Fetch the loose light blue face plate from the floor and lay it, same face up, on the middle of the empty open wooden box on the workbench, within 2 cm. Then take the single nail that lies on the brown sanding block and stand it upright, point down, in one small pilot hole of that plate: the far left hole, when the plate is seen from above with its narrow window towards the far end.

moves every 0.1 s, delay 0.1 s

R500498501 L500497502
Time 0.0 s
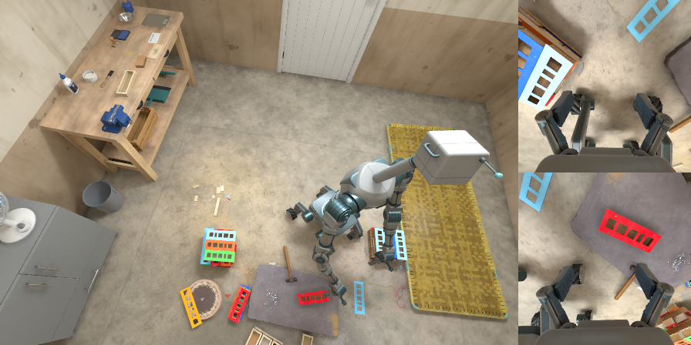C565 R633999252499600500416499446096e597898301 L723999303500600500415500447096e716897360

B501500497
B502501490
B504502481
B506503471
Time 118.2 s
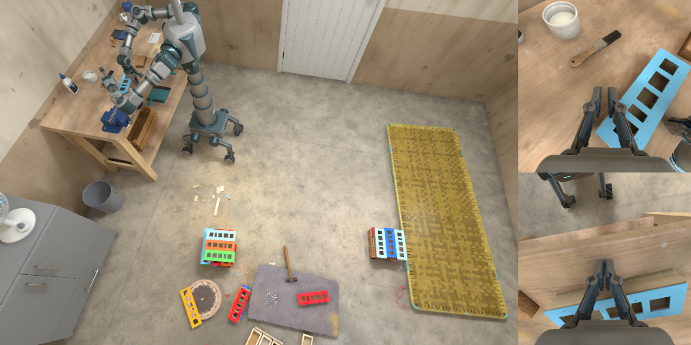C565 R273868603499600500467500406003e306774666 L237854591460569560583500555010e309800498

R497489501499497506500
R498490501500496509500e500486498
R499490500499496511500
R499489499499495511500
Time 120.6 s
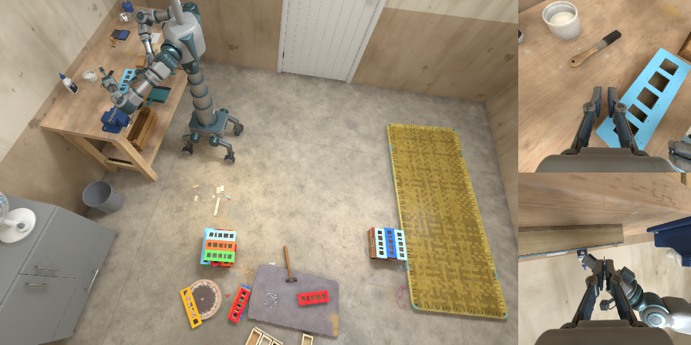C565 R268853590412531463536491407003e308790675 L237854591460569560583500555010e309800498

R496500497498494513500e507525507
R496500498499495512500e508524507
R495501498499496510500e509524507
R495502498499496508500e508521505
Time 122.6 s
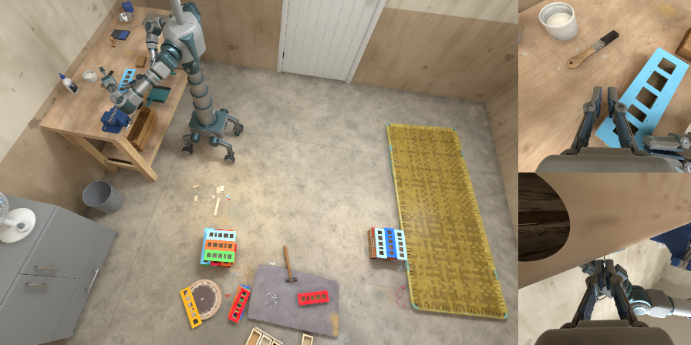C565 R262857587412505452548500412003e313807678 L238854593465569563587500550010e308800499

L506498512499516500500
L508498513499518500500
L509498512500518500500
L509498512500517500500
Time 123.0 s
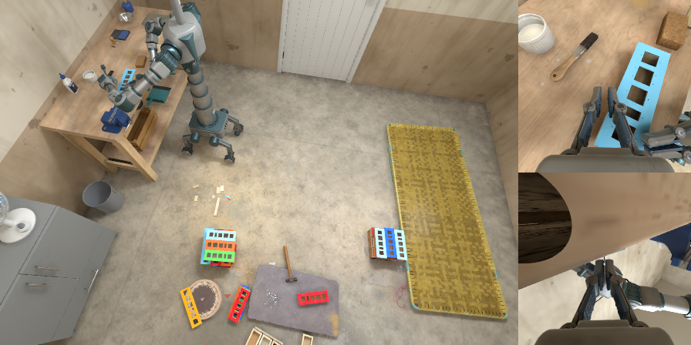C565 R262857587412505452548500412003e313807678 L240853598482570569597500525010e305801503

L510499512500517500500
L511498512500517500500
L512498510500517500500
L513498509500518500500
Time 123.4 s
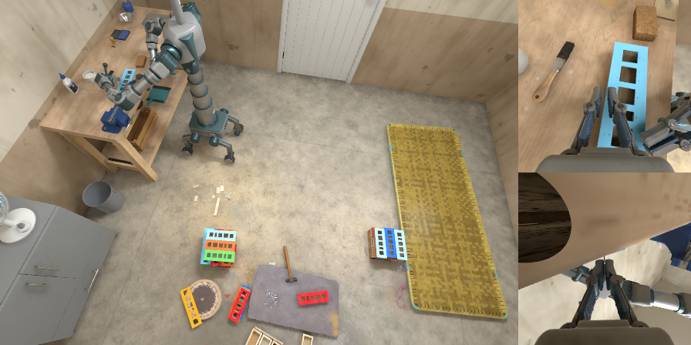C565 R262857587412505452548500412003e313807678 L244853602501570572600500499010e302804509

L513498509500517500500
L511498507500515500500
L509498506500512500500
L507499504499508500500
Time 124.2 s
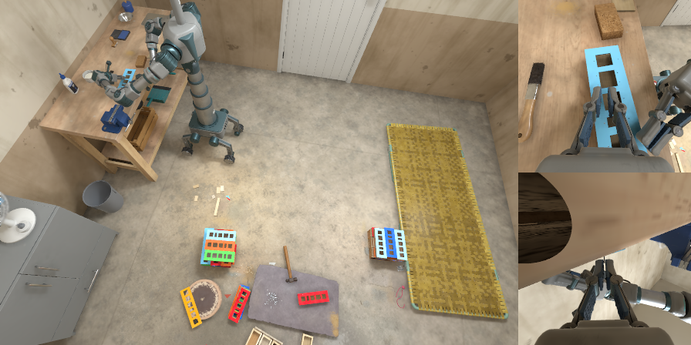C565 R262857587412505452548500412003e313807678 L250853606521570569596500471010e298805516

hold
R501499501
R502500501
R502500501
hold
R501500500
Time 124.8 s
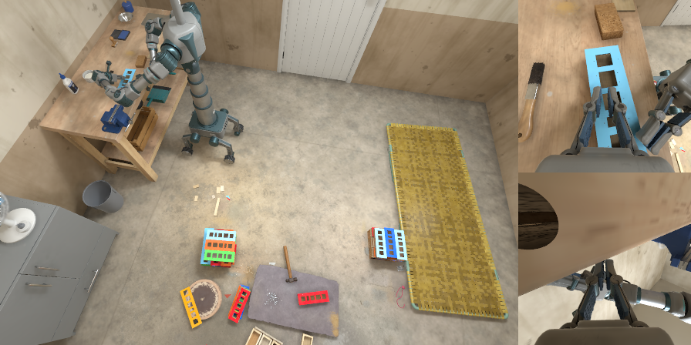C565 R262857587412505452548500412003e314807678 L250853606521570569596500471010e298805516

hold
R501499501
hold
R501499501
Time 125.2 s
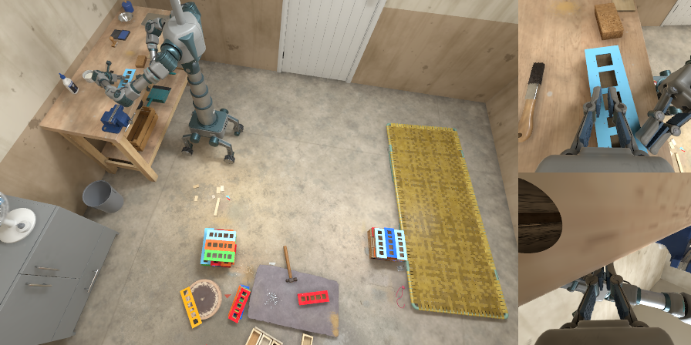C565 R262858587412505452548500412003e314807677 L250853606521570569596500471010e298805516

hold
hold
hold
hold
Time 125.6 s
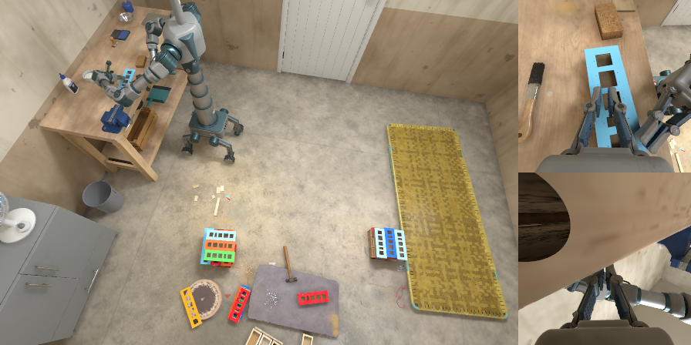C565 R262858587412505452548500412003e314807677 L250853606521570569596500471010e298805516

hold
R501498501500500500510
hold
hold
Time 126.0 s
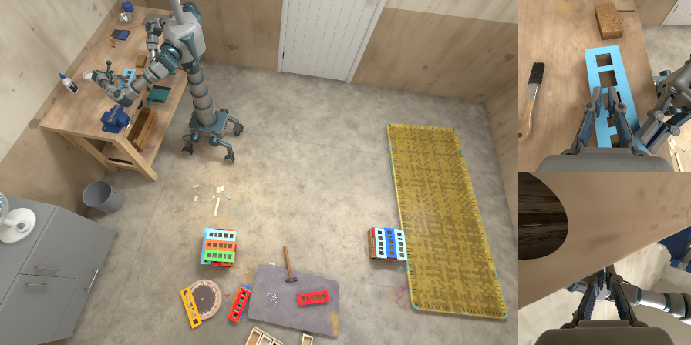C565 R262858587412505452548500412013e314807678 L250853606521570569596500471010e298805516

hold
hold
hold
R505497502
R514493507
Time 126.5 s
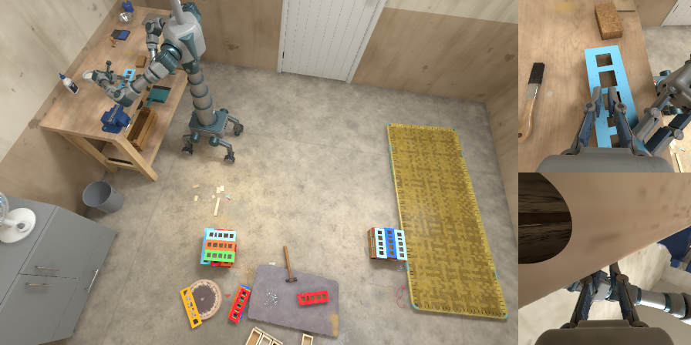C565 R263857588412505452548500412016e314807678 L250853606521570569596500471010e298805516

R522486512 L500496500499500501500
R526477515e498488517 L498492498495500502500e494490501
R527469515500500501524e497484518 L496488496491500503500e491483503
R527465515e498483519 L493484493488500504500
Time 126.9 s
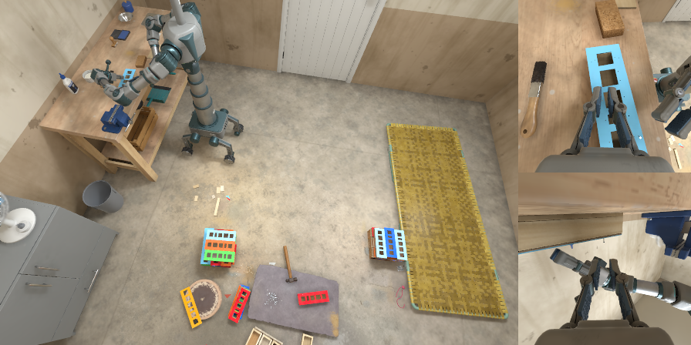C565 R273849593412505452548500412018e313802686 L249851605519575563596500471010e297801516

R524469513e499486516 L492481492485500504500
R517478509e500491510 L492480491484500504500
R510487505e500495505 L492482493487500504500
R504494502 L495487495491500503500
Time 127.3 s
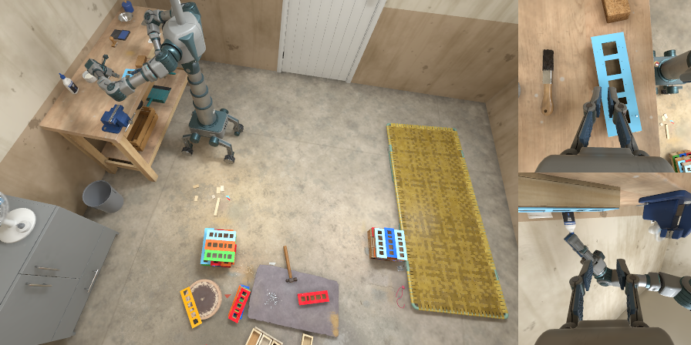C565 R281839598412505452548500412040e313798691 L245843601514588546596500472010e293792518

L498493497494500502500
R501498500 L500496499
R502498501
hold
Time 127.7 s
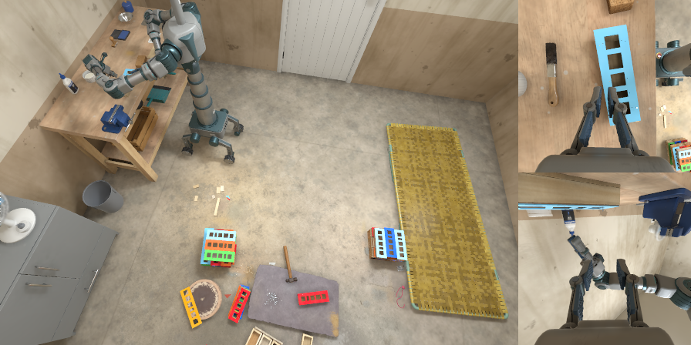C565 R281839598412505452548500412040e313798691 L244842600512590541596500472010e292790518

hold
hold
hold
hold
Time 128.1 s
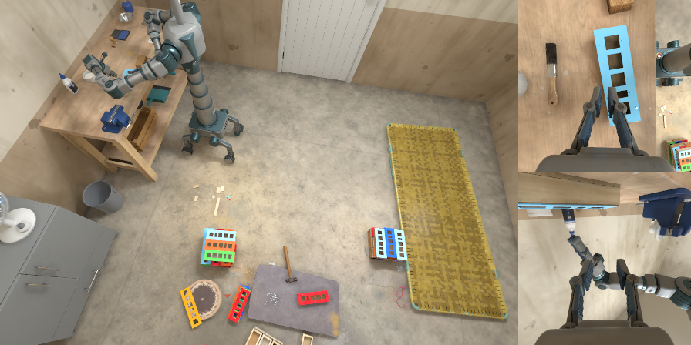C565 R281839598412505452548500412040e313798691 L244842600512590541596500471010e292790518

hold
hold
hold
hold
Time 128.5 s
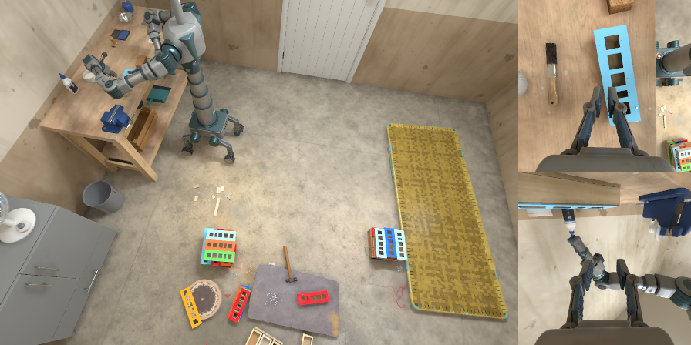C565 R281839598412505452548500412040e313798691 L244842600512590541596500471010e292790518

done
